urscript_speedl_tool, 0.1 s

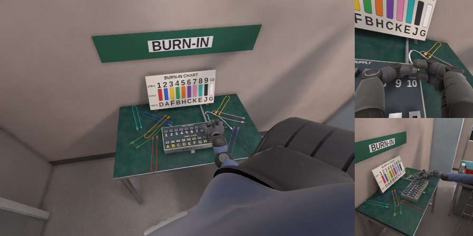R 228 860 674, 4 46 89, 98 -19 5, 3, tips 0 -15 159, 15 7 158, -15 15 162. Base. Head -35 50. Camera 952, 0 77 64, 100 0 0

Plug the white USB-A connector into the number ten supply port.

speedl(in_tool([-0.007, 0.002, 0.004, -0.02, -0.04, 0.24]), a=5)
rq_move(255)
set_thumb([0.000, 0.000, 0.000])
set_index([0.000, 0.000, 0.000])
set_middle([0.000, 0.000, 0.000])
set_base([0.000, 0.000, 0.00])
set_head([0.00, 0.00])
